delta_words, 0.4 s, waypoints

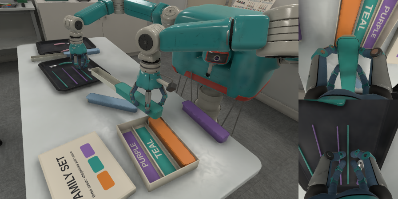R -341 427 896, 0 100 0, 100 0 -8, 21, tips 0 -17 123, 17 0 123, 0 17 123, -17 0 123. L 15 355 485, 0 100 1, -2 1 -100, 56, tips 0 35 122, 35 0 122, 0 -35 123, -35 0 122. Base. Camera 455, 3 57 82, 100 -6 0

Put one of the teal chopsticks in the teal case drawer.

R right 1 down 14 tipaway 0 open 1t500500500i500500500m500500501r500500501 L right 0 tipaway 0 close 15t500473489i463502482m501538482r537502481 B500500500
